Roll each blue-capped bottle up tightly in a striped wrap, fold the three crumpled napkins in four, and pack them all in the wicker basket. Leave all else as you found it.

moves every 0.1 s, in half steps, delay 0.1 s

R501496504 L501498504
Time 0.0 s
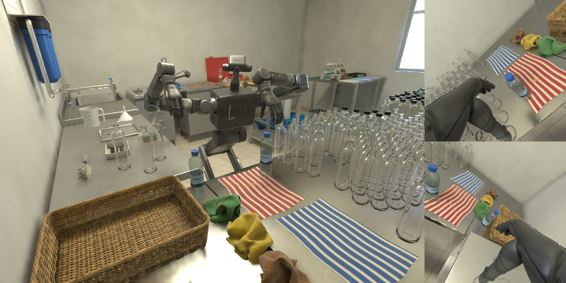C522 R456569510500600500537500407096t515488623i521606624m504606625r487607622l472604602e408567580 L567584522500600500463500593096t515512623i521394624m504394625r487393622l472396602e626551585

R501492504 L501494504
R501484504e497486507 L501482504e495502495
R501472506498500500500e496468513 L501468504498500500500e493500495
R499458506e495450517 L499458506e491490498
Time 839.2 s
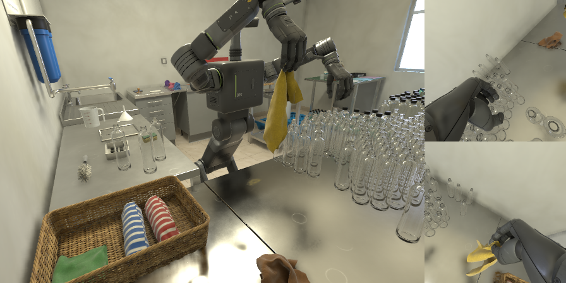C522 R558513426506598519546514412000t514547620i523556625m503556625r487551622l473553609e480509445 L630552493500600500467500595031t515476624i521430625m504430625r488429621l473428610e655505589

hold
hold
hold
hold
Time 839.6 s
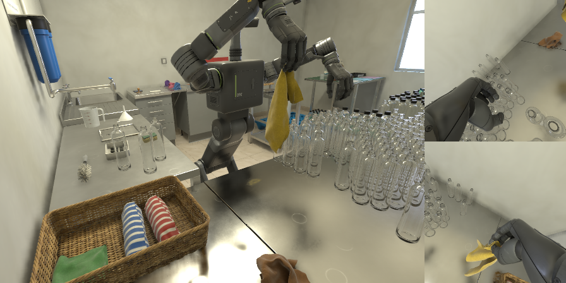C522 R558513426506598519546514412000t514547620i523556625m503556625r487551622l473553609e480509445 L630552493500600500467500595031t515476624i521430625m504430625r488429621l473428610e655505589

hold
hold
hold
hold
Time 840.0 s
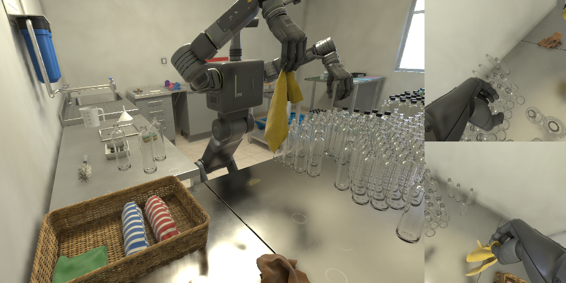C522 R558513426506598519546514412000t514547620i523556625m503556625r487551622l473553609e480509445 L630552493500600500467500595031t515476624i521430625m504430625r488429621l473428610e655505589

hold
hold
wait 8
B499500497
B493501486
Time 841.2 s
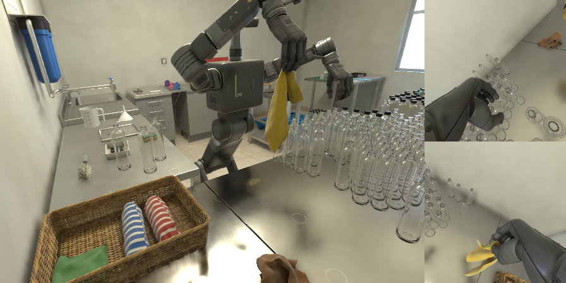C522 R558513426506598519546514412000t514547620i523556625m503556625r487551622l473553609e480509445 L630552493500600500467500595031t515476624i521430625m504430625r488429621l473428610e655505589

B485503468
B478504453
B476505449
B479504458
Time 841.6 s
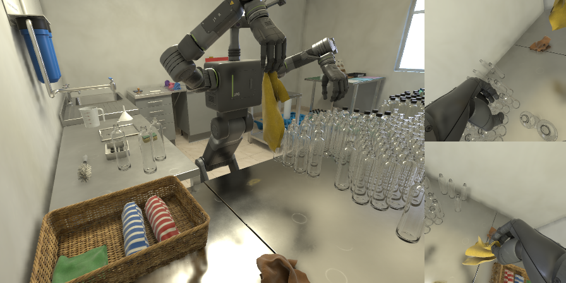C522 R542513430508598518537514408000t514547620i523556625m503556625r487551622l473553609e469509455 L621552489500600500477500597031t515476624i521430625m504430625r488429621l473428610e654505584

B487502473
hold
hold
hold
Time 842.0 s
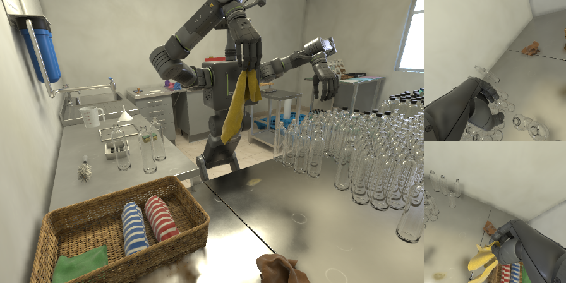C522 R531513435510598517531513406000t514547620i523556625m503556625r487551622l473553609e458509466 L613551489500600500484500599031t515476624i521430625m504430625r488429621l473428610e654505578

hold
hold
hold
hold
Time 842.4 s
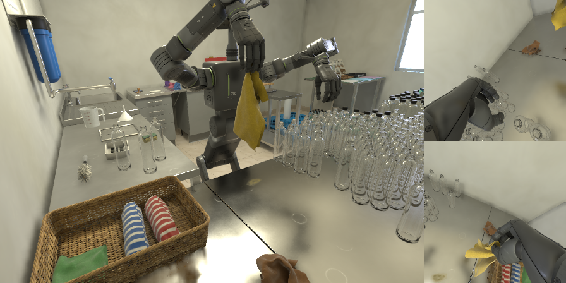C522 R532513434509598518531514406000t514547620i523556625m503556625r487551622l473553609e458509465 L614552487500600500483500599031t515476624i521430625m504430625r488429621l473428610e654505578

hold
hold
hold
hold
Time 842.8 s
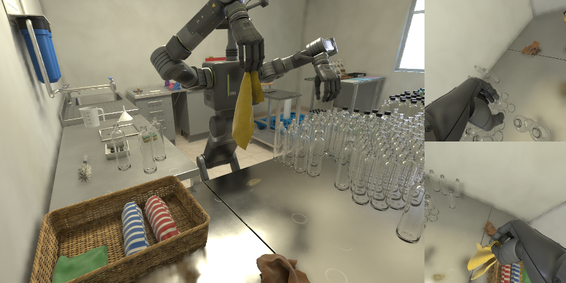C522 R532513434509598517531514406000t514547620i523556625m503556625r487551622l473553609e458509465 L614552487500600500483500599031t515476624i521430625m504430625r488429621l473428610e654505578

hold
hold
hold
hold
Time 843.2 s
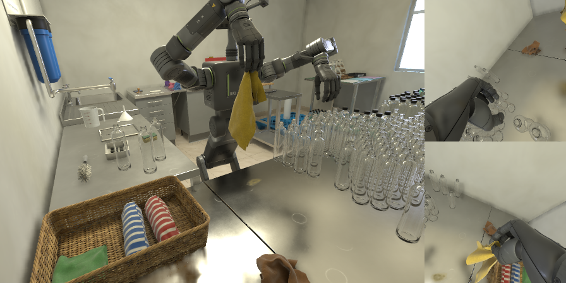C522 R532513434509598517531514406000t514547620i523556625m503556625r487551622l473553609e458509465 L614552488500600500483500599031t515476624i521430625m504430625r488429621l473428610e654505578

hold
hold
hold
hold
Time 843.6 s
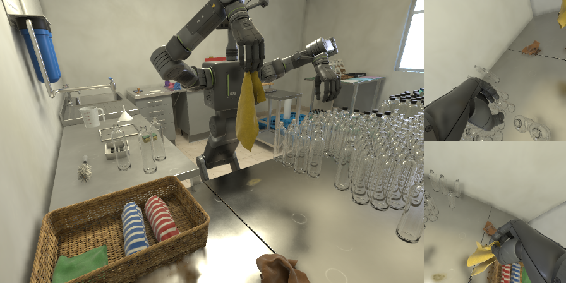C522 R532513434509598517531514406000t514547620i523556625m503556625r487551622l473553609e458509465 L614552487500600500483500599031t515476624i521430625m504430625r488429621l473428610e654505578

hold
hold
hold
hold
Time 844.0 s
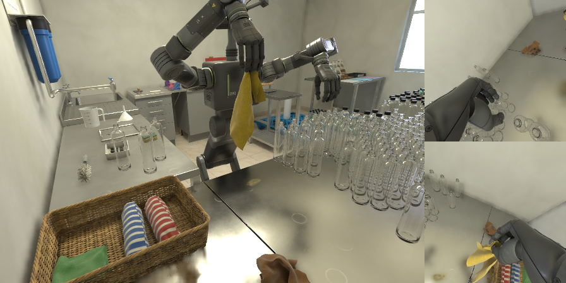C522 R532513434509598517531514406000t514547620i523556625m503556625r487551622l473553609e458509465 L614552488500600500483500599031t515476624i521430625m504430625r488429621l473428610e654505578

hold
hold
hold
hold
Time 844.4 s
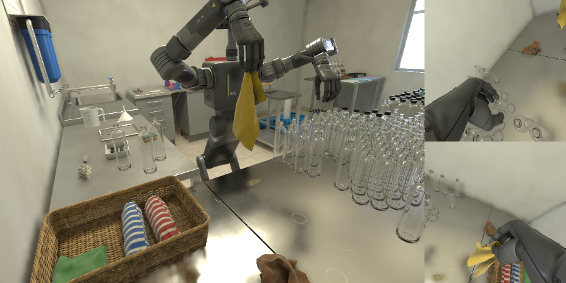C522 R532513434509598517531514406000t514547620i523556625m503556625r487551622l473553609e458509465 L614552487500600500483500599031t515476624i521430625m504430625r488429621l473428610e654505578

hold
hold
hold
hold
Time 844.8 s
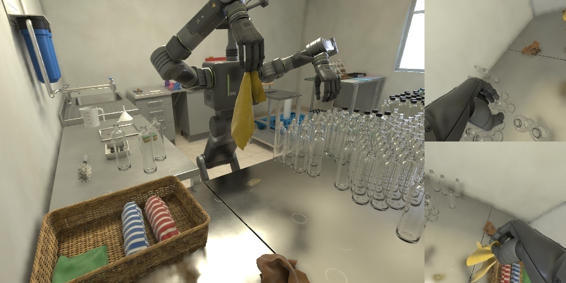C522 R532513434509598517531514406000t514547620i523556625m503556625r487551622l473553609e458509465 L614552487500600500483500599031t515476624i521430625m504430625r488429621l473428610e654505578

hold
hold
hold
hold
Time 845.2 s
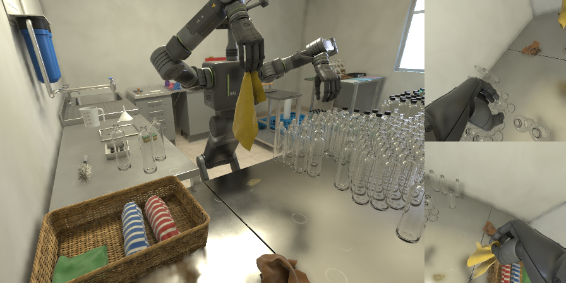C522 R532513434509598517531514406000t514547620i523556625m503556625r487551622l473553609e458509465 L614552487500600500483500599031t515476624i521430625m504430625r488429621l473428610e654505578

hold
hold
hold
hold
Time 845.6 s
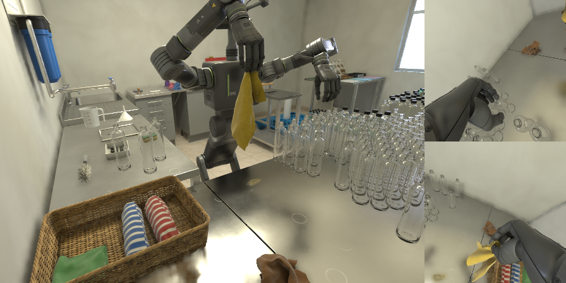C522 R532513434509598517531514406000t514547620i523556625m503556625r487551622l473553609e458509465 L614552487500600500483500599031t515476624i521430625m504430625r488429621l473428610e654505578

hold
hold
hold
R498498502500496500500 L495496497499498504500
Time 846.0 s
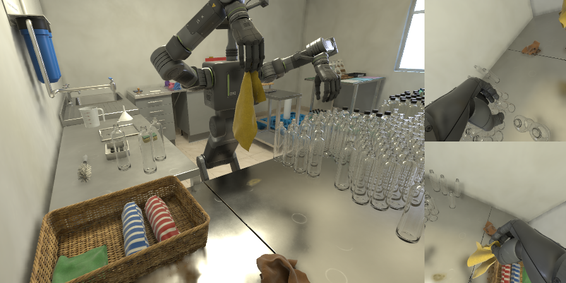C522 R532513434509598517531514406000t514547620i523556625m503556625r487551622l473553609e458509465 L614552487500600500483500599031t515476624i521430625m504430625r488429621l473428610e654505578

R498500502500492500500 L493494493498496511500
R500500502498488500500 L489492486495494515500
R500502502498486500500 L486492480494492520500
R501502504498482500500 L479490478493492526500
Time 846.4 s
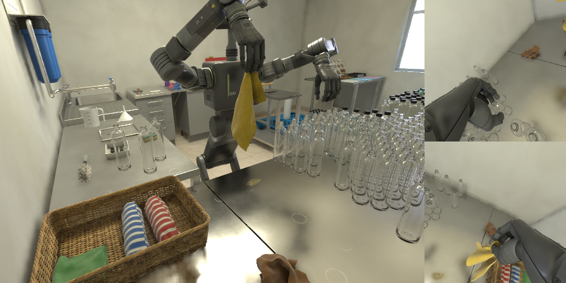C522 R532514434508598517536513408000t514547620i523556625m503556625r487551622l473553609e458510465 L612551485492600498480501598031t515476624i521430625m504430625r488429621l473428610e654505578

R499504504498480500500 L477490476494492530500
R499504504498478500500 L474490475492492530500
R500504502498478500500 L472490475492492530500
R500504502498478498500 L470490473490492531500
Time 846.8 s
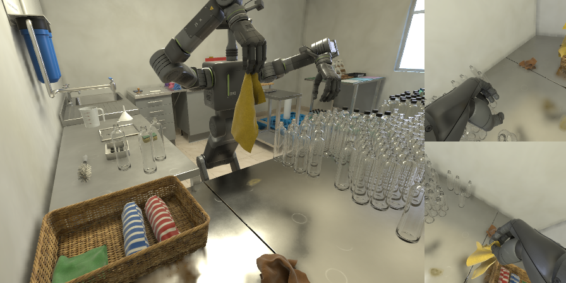C522 R532515434505598517549512414000t514547620i523556625m503556625r487551622l473553609e458511465 L607550480473596493475500597031t515476624i521430625m504430625r488429621l473428610e654508576

R501504504498480498500 L470490473490492531500
R501506504498480498500 L469492476492492530500e500506490
R501506504498480500500 L469492476492492530500
R501504504498478500500 L467492476490492531500
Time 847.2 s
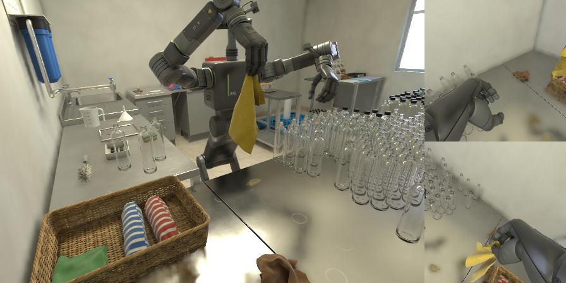C522 R533516434503599516561511422000t514547620i523556625m503556625r487551622l473553609e457513465 L600548474454588485469500595031t515476624i521430625m504430625r488429621l473428610e655510573

R501504504498478498500 L465494477490492531500
R501506504498478498500 L463494477490494531500
R501506504498480498500 L462494475490496531500
R501506504498480498500 L460494475489496529500
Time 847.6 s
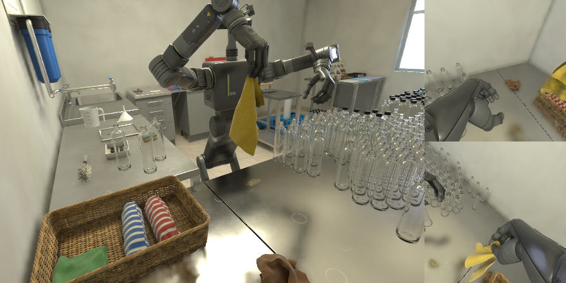C522 R533518434501599515572509432000t514547620i523556625m503556625r487551622l473553609e456515464 L593546468437575477465499594031t515476624i521430625m504430625r488429621l473428610e655513571

R501506504498480498500 L458494476488496529500
R499506504498480498500 L456494476488498529500
R499506506498480498500 L456496476488500531500e497520474
R501506506498480498500 L457496478488500531500
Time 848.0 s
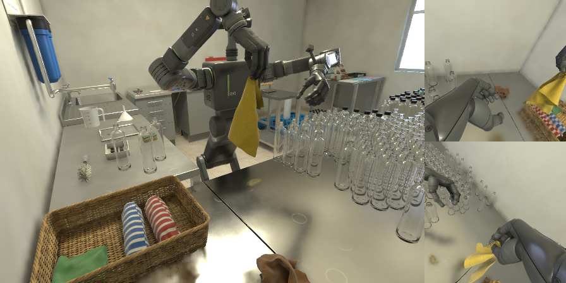C522 R533519435500599513581508442000t514547620i523556625m503556625r487551622l473553609e456518464 L584545462424559471464499593031t515476624i521430625m504430625r488429621l473428610e655517566

R501508504498480498500 L457498478488498529500
R501506504500480498500 L457496480487500527500
R501504504500484498500 L462498483489500525500
R501504506498488498500e494504501 L471498488492500520500
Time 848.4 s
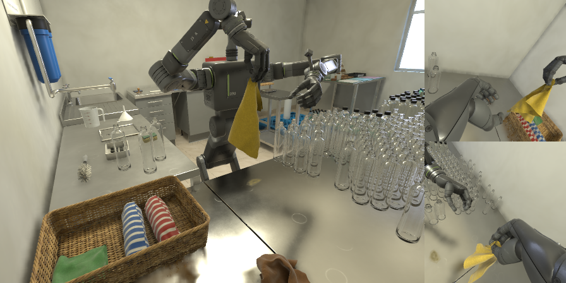C522 R533521435500599513589506454000t514548620i523556625m503556625r487551622l473553609e456520463 L575544457415540467464500593031t515476624i521430625m504430625r488429621l473428610e654524560

R501502506498490498500 L478498492493500516500
L489496496
hold
hold
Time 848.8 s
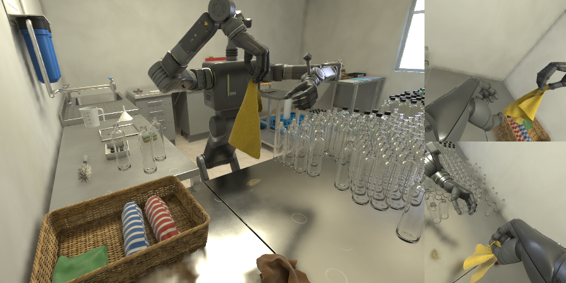C522 R534522435500599511591505459000t514548620i523556625m503556625r487551622l473553609e455520463 L571544455411531466464500593031t515476624i521430625m504430625r488429621l473428610e653533556

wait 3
L501498504
hold
L501498504
hold
hold
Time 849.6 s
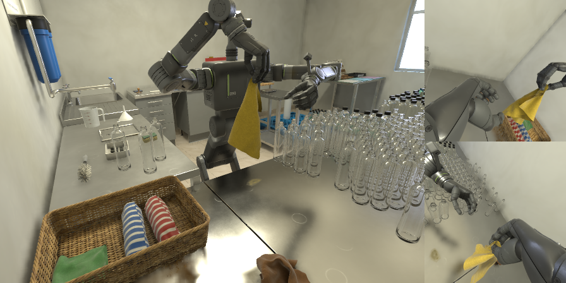C522 R534522435500599512591505459000t514548620i523556625m503556625r487551622l473553609e456520463 L571544456411531466464500593031t515476624i521430625m504430625r488429621l473428610e653533557

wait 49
L496498499
L491498494498504502500r500501500
L483496485498508502500i500501500m500501500
L478496482498508502500i500499500m499500500r500501500l500501500
L471494479500510502500t500496500i500502500m500501500r500501500
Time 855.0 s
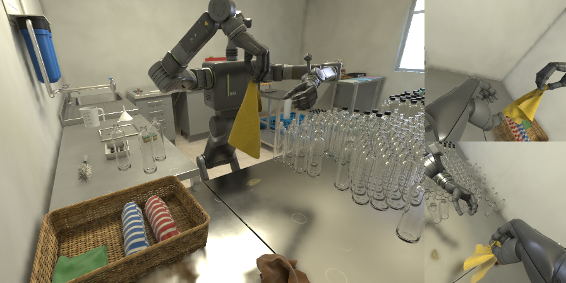C522 R534522435500599512591505459000t514548620i523556625m503556625r487551622l473553609e456520463 L570543454410530468466500594031t515476624i521430625m504430625r488430621l473428610e652532555

L469496478500510502500t500499500m500501500r500501500
L467494476498510502500t500497500l500501500
L467498478498510502500t501493498i500504499m500503499r500501500l500501500
L465496480498508502500t500499500i500501500m500501500
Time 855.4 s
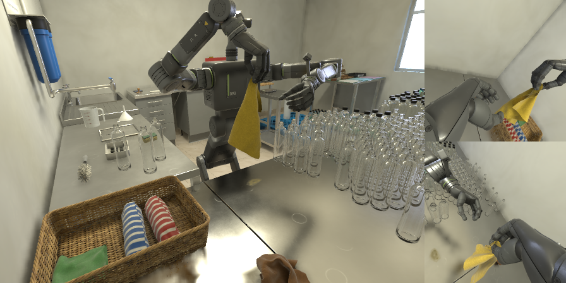C522 R534522435500599512591505459000t514548620i523556625m503556625r487551622l473553609e456520463 L563543449408529474473500596027t515474624i521432625m504431625r488431621l472429610e648527548

L466496482498508500500t500496500i500503500m500501500r500502500l500502500
L464498485500506500500t500502501i500499501m500499501r500501500
L464496485500506500500t500496500i500502500m500502500r500501500
L462498485500504502500t500502500i500499500r500501500
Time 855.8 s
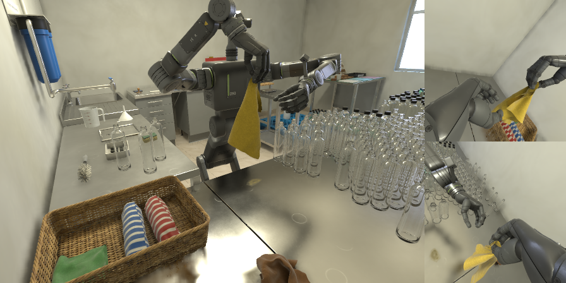C522 R534522435500599512591505459000t514548620i523556625m503556625r487551622l473553609e456520463 L556543445406528479479500598021t515470624i521435625m504433625r488433621l472431610e643522541

L462498485m500501500e478512470
L465502489i500499500e482530473
L465500491e485536476
Re500500500 L464504493e483544475
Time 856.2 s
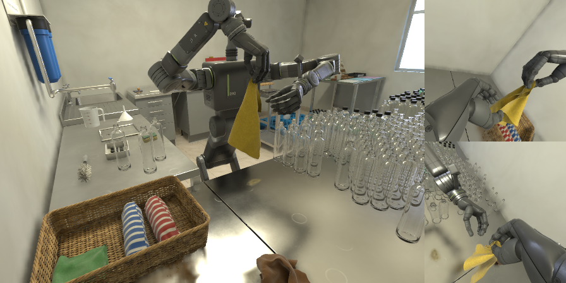C522 R533522435500599512591505459000t514548620i523556625m503556625r487551622l473553609e456520463 L549543442406527481481500598023t515472624i521434625m504434625r488434621l472431610e639523535

L462506495e481546475
L465510497e484542481
L469510498e482536481
L478506500e485526485
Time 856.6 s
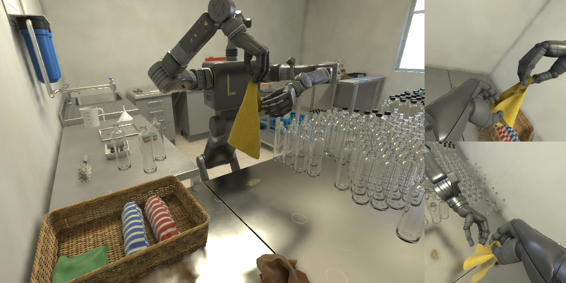C522 R533522435500599512591505459000t514548620i523556625m503556625r487551622l473553609e456520463 L541545440406527481480500598023t515472624i521434625m504434625r488434621l472431610e635532530

L484504501e487518488
L493502504e493512493
hold
L501498504
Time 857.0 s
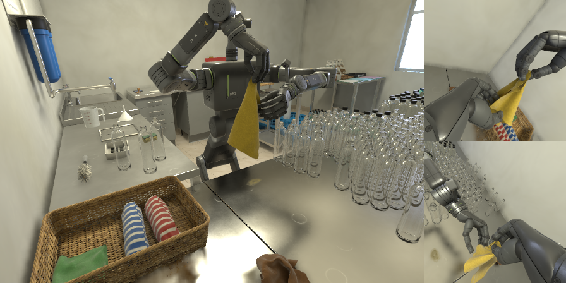C522 R533522435500599512591505459000t514548620i523556625m503556625r487551622l473553609e456520463 L537546439406527481480500598023t515472624i521434625m504434625r488434621l472431610e633536528

hold
hold
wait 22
Lt500497501i500505500m500505500r500504500l500506500
hold
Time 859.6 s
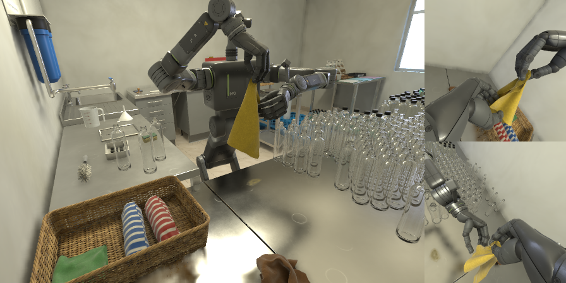C522 R533522435500599512591505459000t514548620i523556625m503556625r487551622l473553609e456520463 L537546440406527481480500598023t515472624i521434625m504434625r488434621l472431610e633536528

Lt500496500i500505500m500505500r500504500l500506500
Lt500495500i500505500m500505500r500504500l500506500
Lt500495500i500505500m500505500r500504500l500506500
Lt500495500i500505500m500505500r500504500l500506500
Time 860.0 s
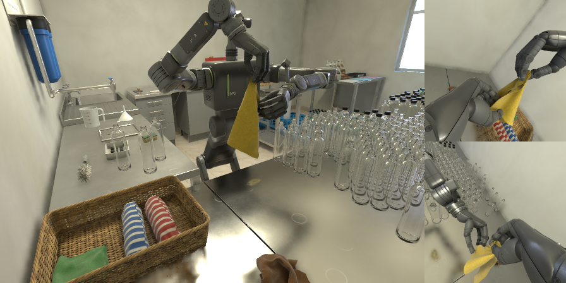C522 R533522435500599512591505459000t514548620i523556625m503556625r487551622l473553609e456520463 L537546440406527481480500598012t515468624i521440625m504440625r488439621l472439610e633536528

Lt500495500i500505500m500505500r500504500l500506500
Lt500495500i500506500m500505500r500505500l500506500
Lt499495500i500506500m500506500r500505500l501506499
Lt499495500i500506499m500506500r500505500
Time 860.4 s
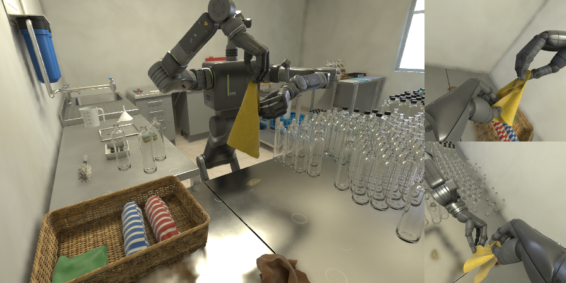C522 R533522435500599512591505459000t514548620i523556625m503556625r487551622l473553609e456520463 L537546440406527481480500598000t516462625i521446626m504447626r488444621l472447610e633536528

Lt500493499i500506498m500505499r500505500
Li500504499m500502499r500505500l500501500
Lt501485494i499510496m501504497r500504500
Lt503474489i498516494m501507496
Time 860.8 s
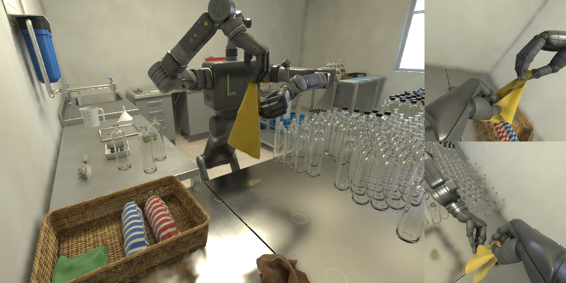C522 R533522435500599512591505459000t514548620i523556625m503556625r487551622l473553609e456520463 L537546440406527481480500598000t515461626i522448626m504451626r488451622l473451609e633536528

Lt504467483i497521491m501510495
hold
hold
hold
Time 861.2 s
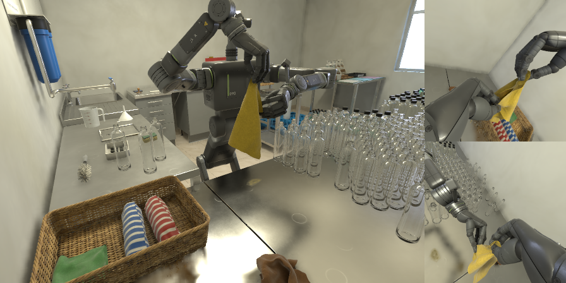C522 R533522435500599512591505459000t514548620i523556625m503556625r487551622l473553609e456520463 L537546440406527481480500598000t515456624i522449626m503452625r488453622l472451609e633536528

hold
hold
hold
hold
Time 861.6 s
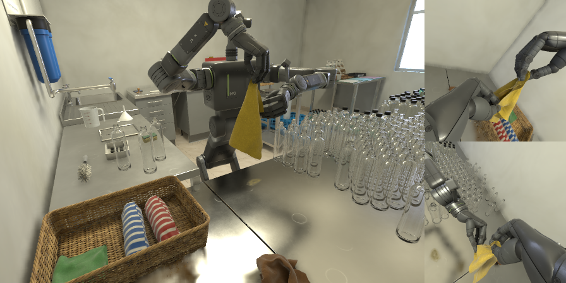C522 R533522435500599512591505459000t514548620i523556625m503556625r487551622l473553609e456520463 L537546440406527481480500598000t514456624i521449626m503452625r488453622l472451609e633536528

hold
R494490499t504518491 L505496505
R484484493500502500500t503512495i497488495m501494497r500502500l500502500 L509494506
R471478488505508497500t502494502i498500499m501503500r500507500l500506500 L520492510
